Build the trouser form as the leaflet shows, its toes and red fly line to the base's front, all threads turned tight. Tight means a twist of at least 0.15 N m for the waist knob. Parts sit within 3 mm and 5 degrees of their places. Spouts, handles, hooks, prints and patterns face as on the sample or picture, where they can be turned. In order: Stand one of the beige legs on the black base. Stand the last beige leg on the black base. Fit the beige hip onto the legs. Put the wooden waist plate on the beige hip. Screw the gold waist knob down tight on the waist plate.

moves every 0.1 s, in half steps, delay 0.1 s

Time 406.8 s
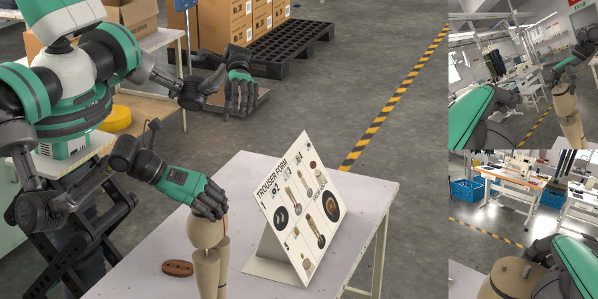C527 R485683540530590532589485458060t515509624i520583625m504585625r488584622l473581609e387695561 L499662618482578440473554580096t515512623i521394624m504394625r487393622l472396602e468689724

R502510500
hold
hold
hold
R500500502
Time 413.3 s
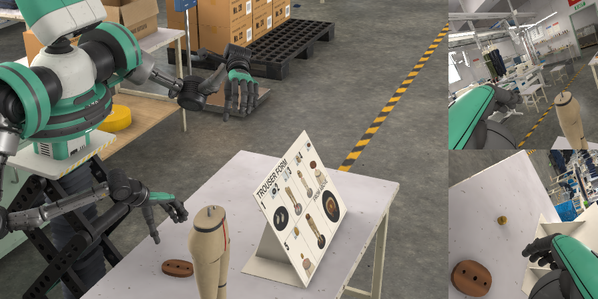C527 R452745607536592486540498592088t515495624i521598626m504598626r488599622l473595607e347708571 L499662618482578440473554580096t515512623i521394624m504394625r487393622l472396602e468689724

R503578512496488496500
R508554503
R506526499
hold
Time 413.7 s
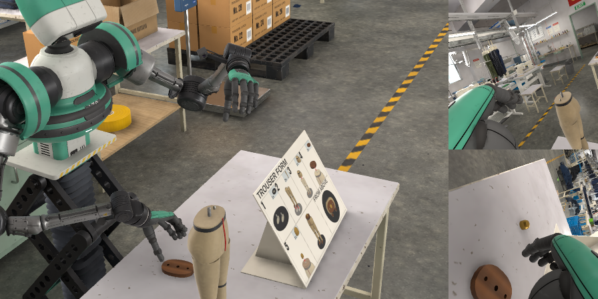C527 R452759609540591486533500594088t515495624i521598626m504598626r488599622l473595607e347709573 L499662618482578440473554580096t515512623i521394624m504394625r487393622l472396602e468689724

hold
hold
R500500500m500499500
Rt500498500i499502500m500486498r500493500l499502499
Rt500495499i497505499m501459483r500465492l501483503
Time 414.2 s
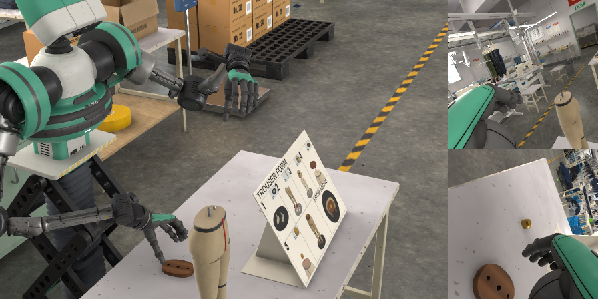C527 R452760609539591486533500594087t515495624i521599626m504598626r488598622l473595607e347709573 L499662618482578440473554580096t515512623i521394624m504394625r487393622l472396602e468689724

Rt500494499i495506499m502452464r502446470l505454492
Rt500495499m502463453r503453453l507445466
Rt500497499i497502499r502477454l504465451
Rr501495473l502489465
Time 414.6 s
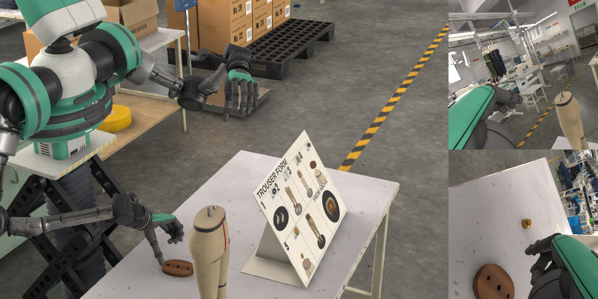C527 R452760609540591487533500594071t515489623i516604624m506545583r490541584l478541587e347709573 L499662618482578440473554580096t515512623i521394624m504394625r487393622l472396602e468689724

Rr500500490l500501484
Rm500500499l500501496
Rr500500499l500501497
hold
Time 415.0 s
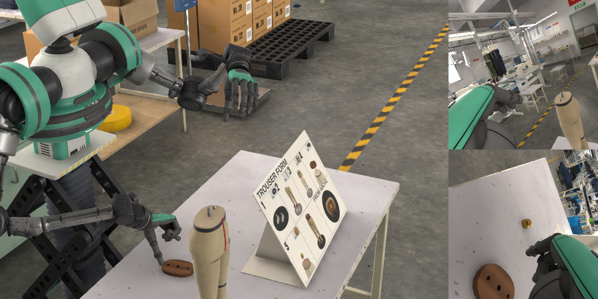C527 R452760609539591487533500594070t515488623i515604624m506543575r490540566l478539560e347709573 L499662618482578440473554580096t515512623i521394624m504394625r487393622l472396602e468689724

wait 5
R504514496t500508502i500498501
R511532493498498500500t500510502i500492501
R515550491t500509501i500495501
R517556492t500505500i500495500e516512518
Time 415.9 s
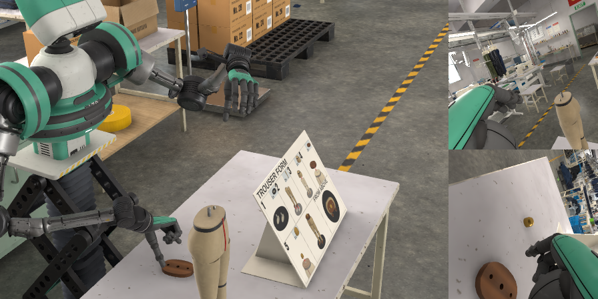C527 R454764609540591486532500595060t515496625i515598626m506543575r490540566l478539560e350710573 L499662618482578440473554580096t515512623i521394624m504394625r487393622l472396602e468689724

R513550493t500501500i500498500m500500499
R508536497t500509501i500489501m500500498r500500498l501500498
R504518498t500502500i500499500m500500499r500501500l501500500
Rt500508501i500493501m500500499r500500499l500500499
